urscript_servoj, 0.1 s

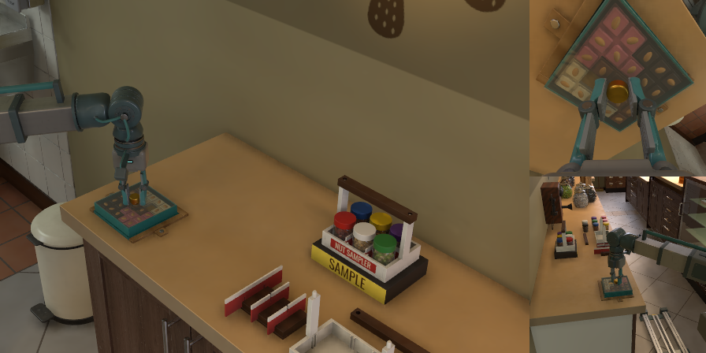R joints -49 96 94 94 0 -96 94, 474 487 50, 1 0 -100, -71 -70 -1, 24. Torso joints 598. Base. Camera 1672 -303 1023, -59 60 -54, 70 71 2
servoj([-0.8548, 1.6779, 0.094, 0.094, -0.0012, -1.6723, 1.6476])
rq_move(190)
set_torso([0.598])
set_base([0.000, 0.000, 0.0000])

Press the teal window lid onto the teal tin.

servoj([-0.8550, 1.6786, 0.095, 0.095, -0.0017, -1.6784, 1.6476])
rq_move(218)
